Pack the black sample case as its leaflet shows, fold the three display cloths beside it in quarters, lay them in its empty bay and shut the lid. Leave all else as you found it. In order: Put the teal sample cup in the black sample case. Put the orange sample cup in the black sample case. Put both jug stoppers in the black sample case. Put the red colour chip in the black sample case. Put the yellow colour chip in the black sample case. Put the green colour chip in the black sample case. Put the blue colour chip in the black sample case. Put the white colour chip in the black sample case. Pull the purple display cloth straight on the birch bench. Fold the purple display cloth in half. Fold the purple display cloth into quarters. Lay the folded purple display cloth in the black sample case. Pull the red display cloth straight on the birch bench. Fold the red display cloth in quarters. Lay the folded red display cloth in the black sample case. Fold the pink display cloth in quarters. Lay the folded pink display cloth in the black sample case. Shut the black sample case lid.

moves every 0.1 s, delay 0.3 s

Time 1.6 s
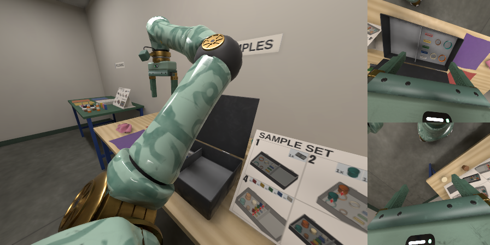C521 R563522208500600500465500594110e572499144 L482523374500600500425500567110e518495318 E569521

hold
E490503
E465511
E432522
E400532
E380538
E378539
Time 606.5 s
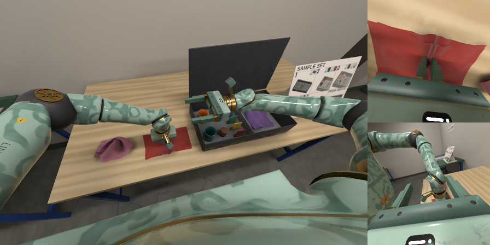C555 R505583321402500479479501598085e616561295 L479651321500600500402500478013e428552293 E486555

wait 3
L500503499
hold
hold
L500502499
hold
hold
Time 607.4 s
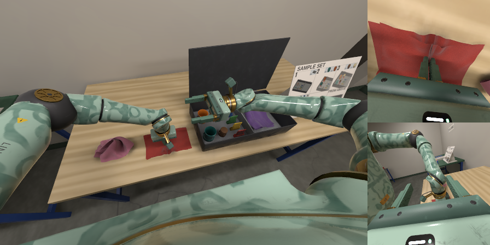C555 R505583321402500479479501598085e616561295 L479651321500600500402500478005e428552293 E486555

hold
hold
hold
L499503500
hold
L500502499
R500500500
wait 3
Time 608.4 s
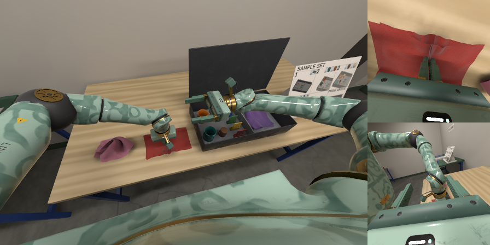C555 R505583321402500479479501598085e616561295 L479651321500600500402500478005e428552293 E486555

hold
L500503500
hold
hold
L499502499
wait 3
L500503500
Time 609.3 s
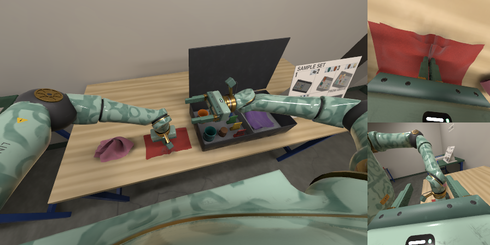C555 R505583321402500479479501598085e616561295 L478651321500600500402500478005e428552293 E486555

hold
hold
L500502499
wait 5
L500503500
hold
hold
L500502499
hold
hold
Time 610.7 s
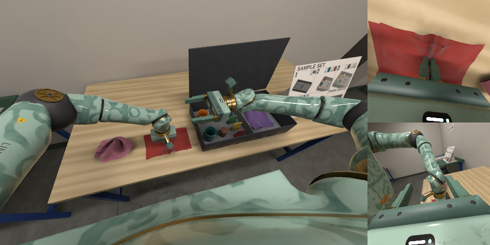C555 R505583321402500479479500598085e616561295 L479651321500600500402500478005e428552293 E486555

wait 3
L500503500
hold
L500502499
hold
hold
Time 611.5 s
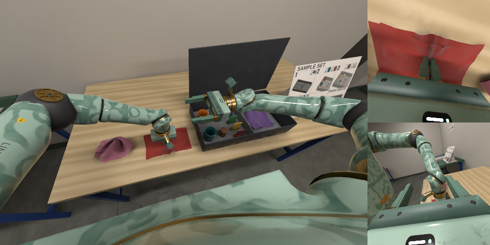C555 R505583321402500479479500598085e616561295 L479651321500600500402500478005e428552293 E486555

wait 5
L500500500
hold
L500500500
hold
L500500500500500500504
hold
L500501499
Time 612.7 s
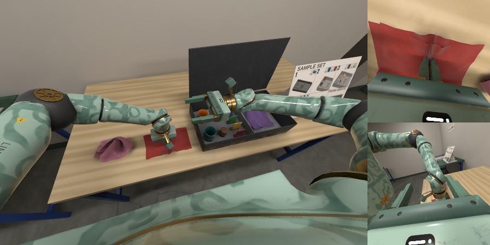C555 R505583321402500479479501598085e616561294 L479651321500600500402500478005e428552293 E486555

L499502499
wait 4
L499502499500500500495
hold
hold
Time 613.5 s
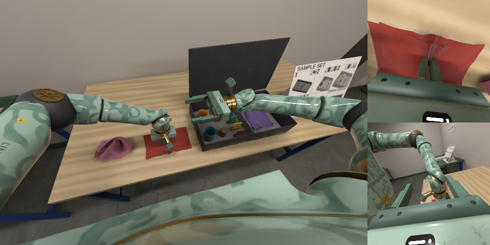C555 R505583321402500479479501598085e616561294 L479651321500600500402500478007e428552293 E486555

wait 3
L500500500
L500499500
L500495500
L500491499
L500489499
L500489499499501500500
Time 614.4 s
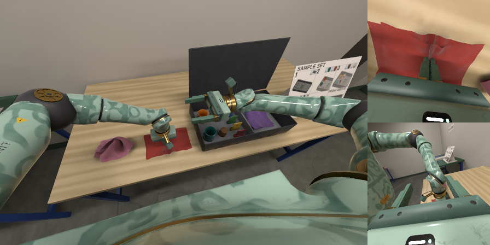C555 R505583321402500479479501598085e616561294 L479651320500600500402500478003e428551293 E486555

L500488500
L500487500
L500488500
L500490500
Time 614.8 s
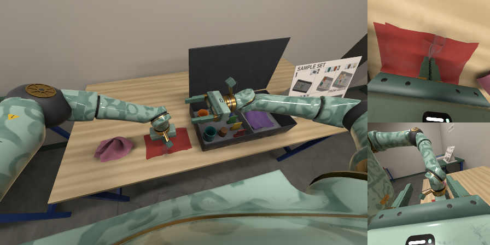C555 R505583321402500479479501598085e616561294 L478646320500600500402500479003e427548294 E486555

L500494499
L500496499
hold
hold
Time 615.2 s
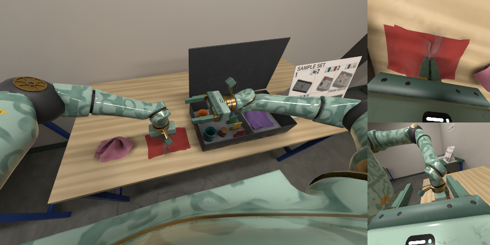C555 R505583321402500479479501598085e616561294 L479642321500600500402500479003e426545294 E486555

hold
L500498500
L499496500
L499493500
L500490499
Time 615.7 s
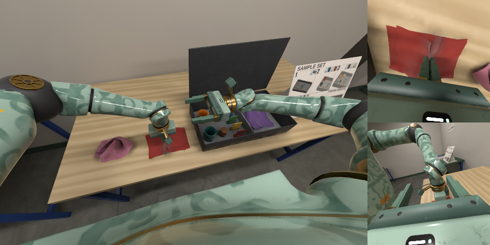C555 R505583321402500479479501598085e616561294 L479641320500600499402500479003e426544294 E486555

L501487499
L500484500
L500482500
L500481499
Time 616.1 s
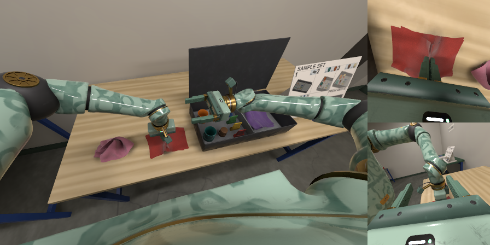C555 R505583321402500479479501598085e616561294 L478638320500600500402500479003e425541294 E486555

L499480499
L499479499
L500479500
L500480500
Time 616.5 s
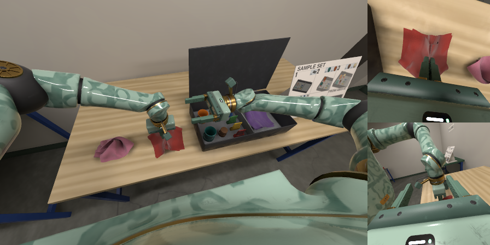C555 R505583321402500479479501598085e616561294 L478630320500600500402500479003e423535293 E486555

L500480499
L500480499500499500500
L499479500500497500500
L498480499500496500500
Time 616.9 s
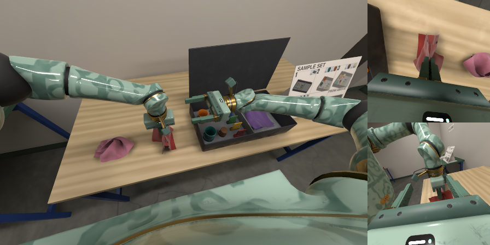C555 R505583321402500479479501598085e616561294 L478621320500600500402500479003e421529292 E486555

L498480498500494500500
L497480498499491500500
L496480498499489500500
L496481497499487499500
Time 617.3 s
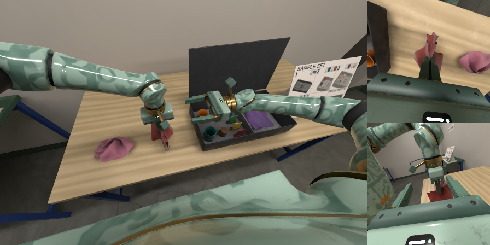C555 R505583321402500479479501598085e616561294 L478613320500600500403500475003e419524291 E486555

L496480497499485499500
L495480497499484500500
L495480496499484500500
L495480497499485499500
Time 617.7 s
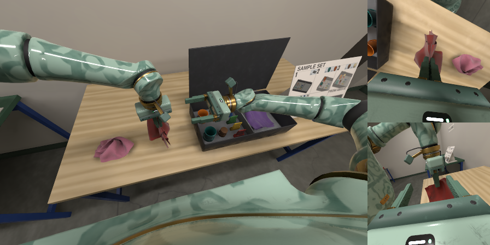C555 R505583321402500479479501598085e616561294 L476604319501600499409501458003e416519289 E486555

L495480497499485499500
L495481496499484499500
L495481497499484499500
L495482497499485499500
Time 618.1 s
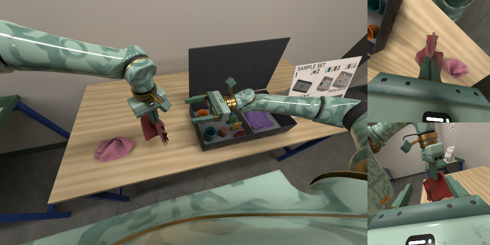C555 R505583321402500479479501598085e616561294 L474595318503600498421501438003e412514286 E486555

L495483497499485499500
L496484497499484499500
L496484497499484499500
L496485497499485499500
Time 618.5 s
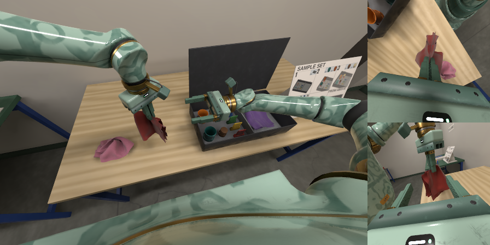C555 R505583321402500479479501598085e616561294 L472588317505600498438501422003e409511283 E486555

L496486497499485498500
L496486497500484498500
L496485498500484499500
L496485498499485499500
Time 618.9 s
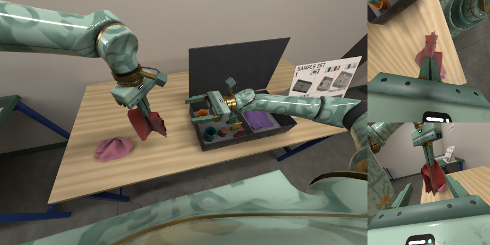C555 R505583321402500479479501598085e616561294 L470581316507600498458501409003e405508280 E486555

L496486497499485498500
L495486497500484498500
L495486497500484499500
L496486497499485499500
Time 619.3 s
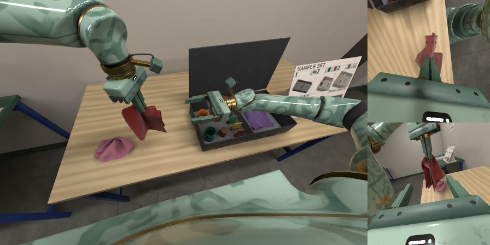C555 R505583321402500479479501598085e616561294 L468575315510600499481501402003e402506277 E486555

L497487498499486498500
L497488498500487499500
L496490498500489499500
L497492498500492499500
